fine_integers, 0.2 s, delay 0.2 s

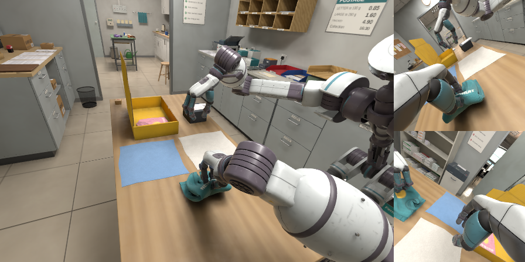R 779 -330 178, 1 0 -100, 100 1 1, 31, tips 22 32 153, 30 84 155, 6 84 155. L 850 -39 84, 0 -16 -99, 0 99 -16, 0, tips 23 -51 151, 31 -71 154, 6 -68 153. Base. Camera 1088 315 525, -37 -77 -52, -92 39 7
77867,-32963,17769,22122,22245,121,3111,2153,3237,15339,2994,8377,15462,598,8400,15462,84983,-3870,8373,-16,31265,-2531,0,2250,-5060,15067,3056,-7120,15409,556,-6782,15284,0,0,0

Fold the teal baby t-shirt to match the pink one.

77864,-32934,17746,22122,22247,122,3142,2182,3268,15340,2990,8399,15460,602,8424,15459,85036,-5760,11900,-11,31170,-3082,0,2344,-6608,14464,2963,-5707,14873,582,-6469,15149,0,-9,-1
